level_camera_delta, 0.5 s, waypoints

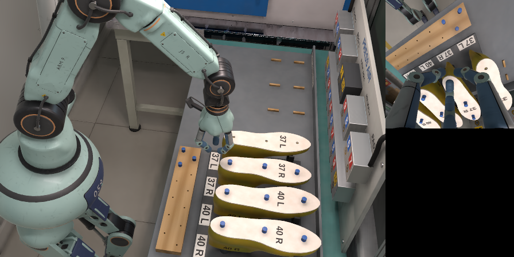R 65 947 805, 1 100 0, 93 -1 36, 19, tips 0 -18 146, 15 9 146, -15 9 146. Base. Camera 1137, 0 74 68, 100 0 0

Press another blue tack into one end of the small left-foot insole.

R417558550500500500501t500500500i500500500m500499500 B500500500
